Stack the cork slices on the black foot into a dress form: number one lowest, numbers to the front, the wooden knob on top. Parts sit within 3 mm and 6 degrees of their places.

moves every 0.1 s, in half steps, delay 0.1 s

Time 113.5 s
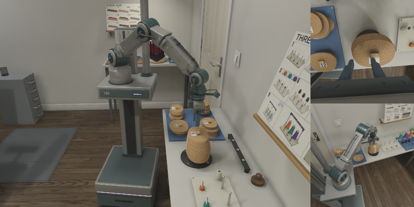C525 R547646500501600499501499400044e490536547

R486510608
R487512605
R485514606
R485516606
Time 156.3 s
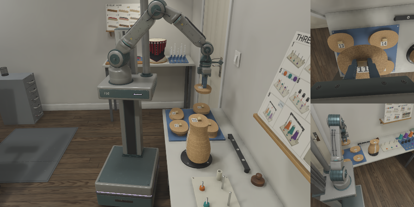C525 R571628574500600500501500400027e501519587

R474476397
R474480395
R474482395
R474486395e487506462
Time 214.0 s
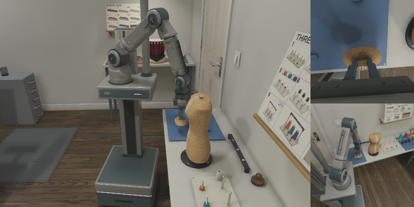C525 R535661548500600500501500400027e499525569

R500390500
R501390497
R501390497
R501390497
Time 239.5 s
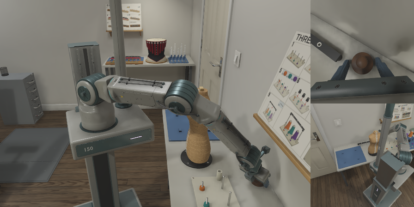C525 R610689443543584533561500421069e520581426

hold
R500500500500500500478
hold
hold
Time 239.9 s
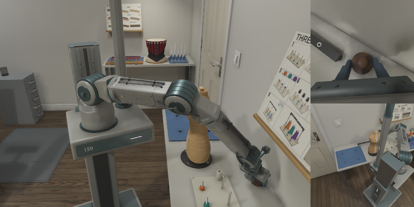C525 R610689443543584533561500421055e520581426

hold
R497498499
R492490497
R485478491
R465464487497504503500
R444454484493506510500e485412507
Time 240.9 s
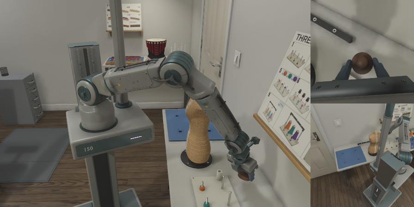C525 R588675439532593520554500416055e515552432

R418432494481512526500
R430420493481512526500
R441410492482512528500
R449404490483512525500
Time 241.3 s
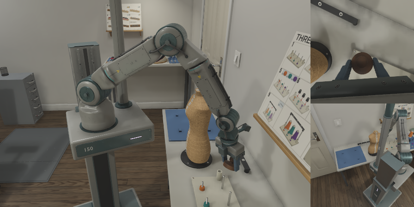C525 R572659438515599505546498411055e511533452

R456402490481512526500
R458400491481512526500
R463398495481514526500
R464396494481514526500
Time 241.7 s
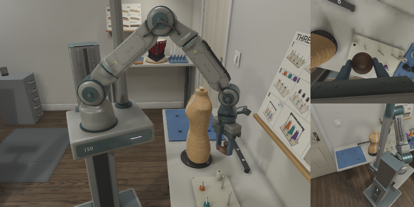C525 R563637436497600492539494408055e503522466

R465396496481512526500e474474549
R469394499481512526500
R470394507481512526500
R469394510481512526500
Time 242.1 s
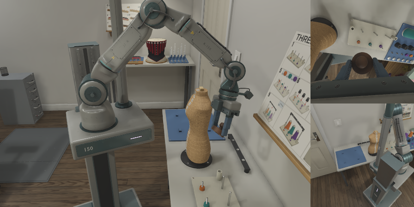C525 R556615436478595480532488406055e498517475

R471394513481512526500
R473396517483512525500
R473402519485510520500e487492524
R477414517490508516500
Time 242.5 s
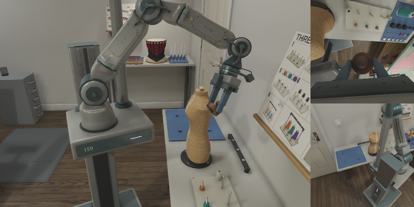C525 R550594439460587472526482405055e494514480

R483440515493504510500
R488464508497502503500
R493484503
hold
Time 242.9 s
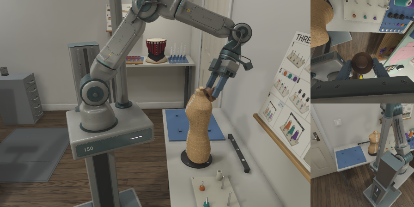C525 R547584441456585471525480405055e491512481

hold
hold
R502500504504498494500
R502500510508494488500
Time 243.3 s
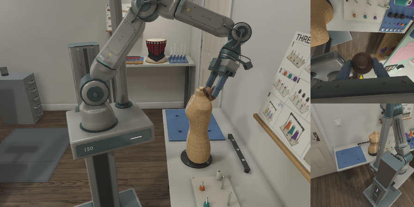C525 R547585442458586471525481405055e490512480

R502498519513490481500
R504496527518488476500
R505494535521486473500
R504492542520486471500
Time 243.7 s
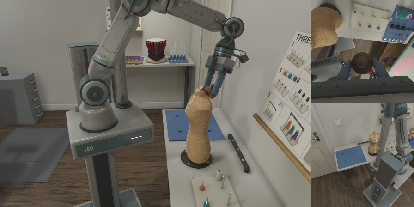C525 R548584447475594479531487406055e481505478

R503490549518486472500
R502490556519488474500
R504490560521488473500
R504492560521486473500
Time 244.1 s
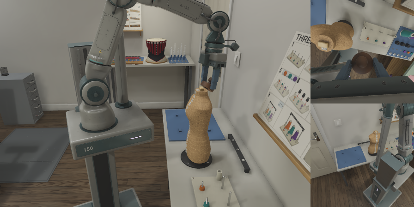C525 R549582459496600491538493408055e468499476

R502494561519486474500
R501498564519486474500
R503502563521486473500
R502504561521486473500
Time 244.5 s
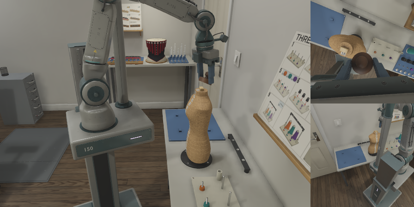C525 R549582472516598506547498412055e457496473

R501506555521488473500
R501508550521486473500
R501514541519486474500
R503520530519488474500
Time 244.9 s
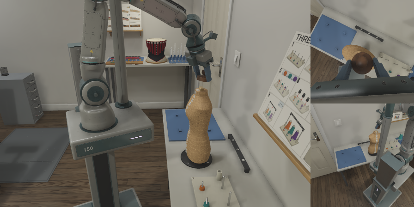C525 R549584483534591523555500417055e450495471

R502522519516490477500
R502520510510492484500
R502516504
R499510503
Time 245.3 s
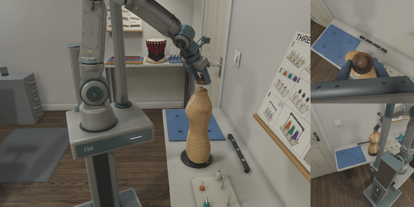C525 R550589486543584532560500420055e449495470

R498504501
R498502501502500499500
R500500500
R500500500500500500500
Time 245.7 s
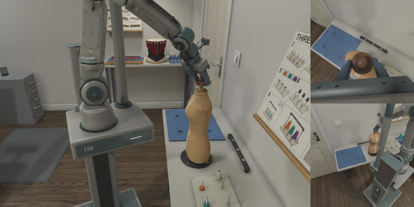C525 R550589486543584533560500420055e450495470

hold
R499500498
R497504497
R496508495
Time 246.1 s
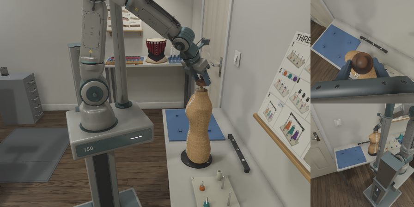C525 R550590486543584533560500420055e450495470

R495508498
R497508499
R500510500
R500512500
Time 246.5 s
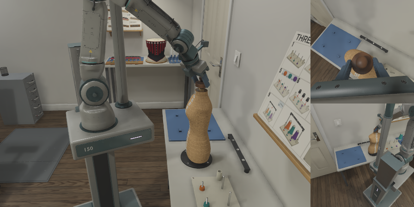C525 R549592486543584533560500420055e450495470

R500510500
R499510498
R499510498
R500510500
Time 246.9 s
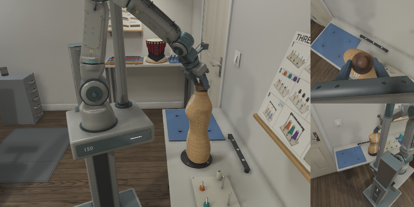C525 R549594486543584533560500420055e452495471

R498510501
R498510501
R500508500
hold
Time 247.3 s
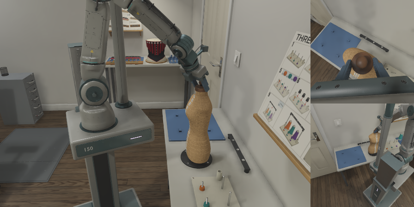C525 R549596486543584533560500420055e453495471

hold
R500502500500500500519
hold
hold
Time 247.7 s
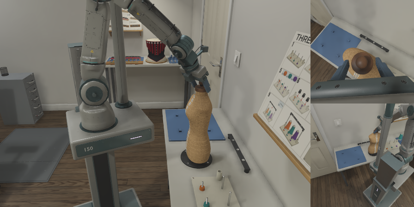C525 R549596486543584533560501420074e453495471

hold
R500498500498500501506
R497490497
R490478493
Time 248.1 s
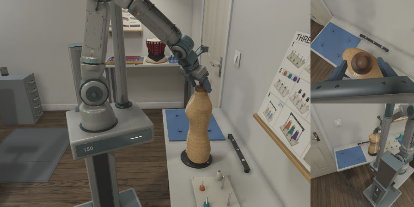C525 R549596486543584532560500420080e452495471

R481458482
R472442473
R467432458
R468432444
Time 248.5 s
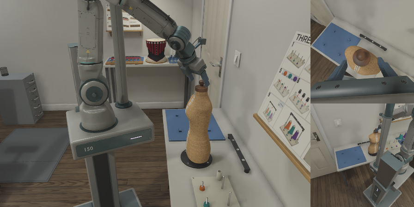C525 R544584480543584532560500420080e441494468

R469446428
R470464417e463500482
R475482417500500500500
R479494426
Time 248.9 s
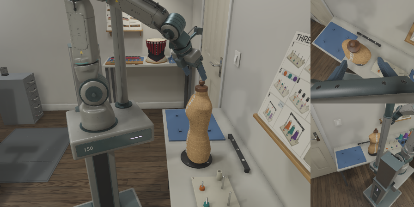C525 R537576463543584533560500420080e433494464

R486502445
R490502469
R495502485
hold
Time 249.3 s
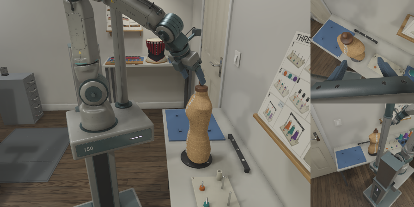C525 R535576455543584532560500420080e433494464

hold
hold
hold
hold
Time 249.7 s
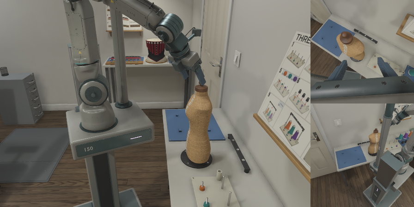C525 R535576455543584532560500420080e433494464

hold
hold
hold
hold
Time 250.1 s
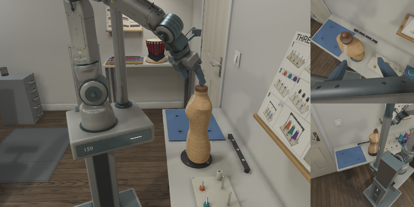C525 R535576455543584532560500420080e433494464

done
